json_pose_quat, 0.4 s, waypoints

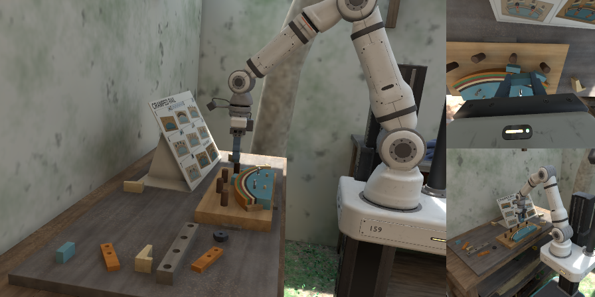R 34 -458 146, -1 0 -100, -98 -20 1, 40. Base. Camera 1165 -223 457, -94 -23 -25, -26 96 7
{"arm": {"position": [0.034, -0.458, 0.146], "rotation": [0.002, 0.774, -0.633, -0.002], "gripper": 0.040}, "base": [0.000, 0.000, 0.000]}

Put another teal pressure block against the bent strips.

{"arm": {"position": [0.131, -0.451, 0.127], "rotation": [-0.002, 0.786, -0.619, -0.003], "gripper": 0.030}}
